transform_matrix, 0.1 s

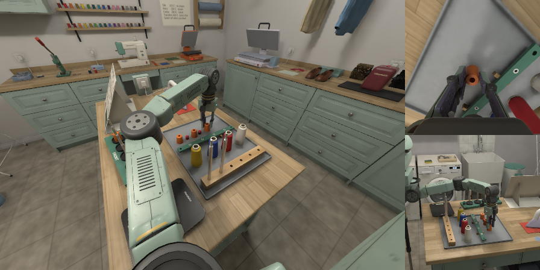R 771 -300 933, 0 0 -100, -70 -71 0, 29. Base. Head -24 40. Camera 234 -35 1356, 70 -31 -64, -40 -91 0
matrix: 0.710 -0.704 -0.003 0.771 -0.704 -0.710 0.005 -0.300 -0.006 -0.001 -1.000 0.933; gripper: 0.029
base: 0.000 0.000 0.000
head: -0.416 0.697

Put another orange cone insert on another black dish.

matrix: 0.734 -0.679 0.005 0.773 -0.679 -0.734 0.001 -0.286 0.003 -0.004 -1.000 0.982; gripper: 0.000
head: -0.414 0.696
